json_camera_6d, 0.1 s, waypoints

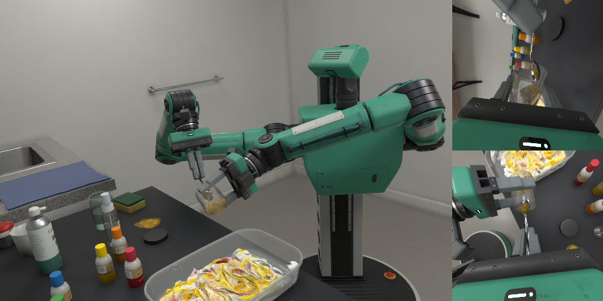R -74 64 932, 26 95 -19, -93 19 -31, 7. L -41 119 848, -76 57 -31, 42 79 44, 57. Camera 480, -10 -95 -29
{"right": {"position": [-0.074, 0.064, 0.932], "rotation": [0.257, -0.261, -0.931, -0.931, 0.192, -0.311], "gripper": 0.007}, "left": {"position": [-0.041, 0.119, 0.848], "rotation": [-0.497, -0.209, 0.842, 0.416, 0.794, 0.443], "gripper": 0.057}}

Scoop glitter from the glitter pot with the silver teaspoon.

{"right": {"position": [-0.068, 0.073, 0.919], "rotation": [0.256, -0.262, -0.930, -0.931, 0.191, -0.310], "gripper": 0.000}, "left": {"position": [-0.041, 0.119, 0.848], "rotation": [-0.501, -0.211, 0.839, 0.414, 0.793, 0.447], "gripper": 0.040}}
